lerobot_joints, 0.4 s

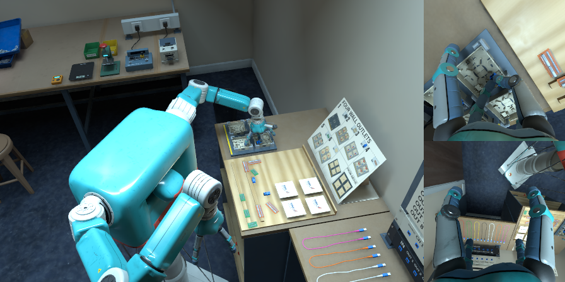R joints 96 53 -49 103 113 -115 -11, 382 -172 1314, 0 0 -100, 0 100 0, 126, tips 0 -73 123, 72 0 123, 0 72 123, -72 0 123. L joints -35 63 18 94 -113 68 -60, 195 668 882, 11 5 -99, 70 -71 4, 0, tips 0 6 122, 76 0 122, 0 -7 122, -80 0 120. Torso joints 568. Base. Camera 682 -598 2170, -38 62 -69, 88 47 -7
{"right_j1.pos": 95.9, "right_j2.pos": 52.9, "right_j3.pos": -49.1, "right_j4.pos": 103.0, "right_j5.pos": 112.9, "right_j6.pos": -114.5, "right_j7.pos": -11.4, "right_grip.pos": 100, "right_thumb_x.pos": 0.0, "right_thumb_y.pos": -72.6, "right_thumb_z.pos": 123.2, "right_index_x.pos": 72.4, "right_index_y.pos": 0.0, "right_index_z.pos": 123.3, "right_middle_x.pos": 0.0, "right_middle_y.pos": 72.4, "right_middle_z.pos": 123.3, "right_ring_x.pos": -72.4, "right_ring_y.pos": 0.0, "right_ring_z.pos": 123.3, "left_j1.pos": -35.0, "left_j2.pos": 63.1, "left_j3.pos": 18.4, "left_j4.pos": 94.1, "left_j5.pos": -112.6, "left_j6.pos": 68.1, "left_j7.pos": -60.3, "left_grip.pos": 0, "left_thumb_x.pos": 0.0, "left_thumb_y.pos": 6.2, "left_thumb_z.pos": 122.2, "left_index_x.pos": 76.2, "left_index_y.pos": 0.0, "left_index_z.pos": 121.5, "left_middle_x.pos": 0.0, "left_middle_y.pos": -7.1, "left_middle_z.pos": 122.5, "left_ring_x.pos": -80.2, "left_ring_y.pos": 0.0, "left_ring_z.pos": 120.1, "t1.pos": 567.5, "forward.pos": 0.0, "left.pos": 0.0, "turn_left.pos": 0.0}

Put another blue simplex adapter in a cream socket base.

{"right_j1.pos": 95.9, "right_j2.pos": 52.9, "right_j3.pos": -49.1, "right_j4.pos": 103.1, "right_j5.pos": 112.9, "right_j6.pos": -114.5, "right_j7.pos": -11.4, "right_grip.pos": 100, "right_thumb_x.pos": 0.0, "right_thumb_y.pos": -72.5, "right_thumb_z.pos": 123.2, "right_index_x.pos": 72.3, "right_index_y.pos": 0.0, "right_index_z.pos": 123.3, "right_middle_x.pos": 0.0, "right_middle_y.pos": 72.3, "right_middle_z.pos": 123.3, "right_ring_x.pos": -72.3, "right_ring_y.pos": 0.0, "right_ring_z.pos": 123.3, "left_j1.pos": -34.2, "left_j2.pos": 62.7, "left_j3.pos": 17.0, "left_j4.pos": 93.0, "left_j5.pos": -112.8, "left_j6.pos": 67.8, "left_j7.pos": -60.6, "left_grip.pos": 0, "left_thumb_x.pos": 0.0, "left_thumb_y.pos": -3.9, "left_thumb_z.pos": 116.2, "left_index_x.pos": 75.9, "left_index_y.pos": 0.0, "left_index_z.pos": 121.7, "left_middle_x.pos": 0.0, "left_middle_y.pos": 7.7, "left_middle_z.pos": 113.3, "left_ring_x.pos": -79.9, "left_ring_y.pos": 0.0, "left_ring_z.pos": 120.3, "t1.pos": 567.5, "forward.pos": 0.0, "left.pos": 0.0, "turn_left.pos": 0.0}
